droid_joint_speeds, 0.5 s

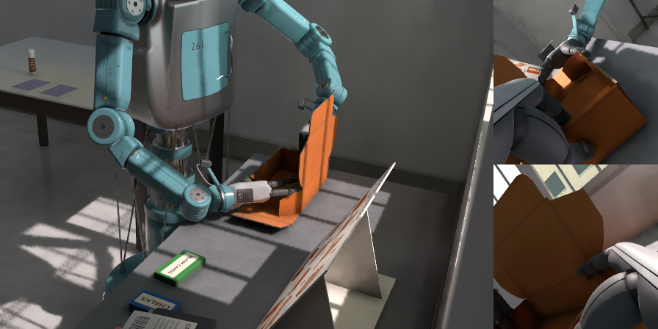R joints 14 23 -23 66 134 -54 -41, 446 -111 63, -12 98 -14, 97 14 18, 96, tips 15 -18 120, 21 107 123, 4 112 122. L joints 47 42 -72 95 91 -36 -50, 423 83 41, 5 -23 -97, -20 95 -23, 0, tips 16 -35 123, 17 -53 125, 7 -45 62. Torso joints 341. Base. Camera 1202 -1305 763, -52 74 -42, 80 59 5

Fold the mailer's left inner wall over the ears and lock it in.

[0.00, 0.00, 0.00, 0.00, 0.00, 0.00, 0.00, 0.00, 0.000, 0.000, 0.000, 0.000, 0.000, 0.000, 0.000, 0.000, 0.000, 0.16, -0.09, -0.13, 0.03, -0.40, -0.19, 0.49, 1.00, 0.000, 0.000, 0.000, 0.000, 0.000, 0.000, 0.000, 0.000, 0.000, 0.000, 0.000, 0.000, 0.000]
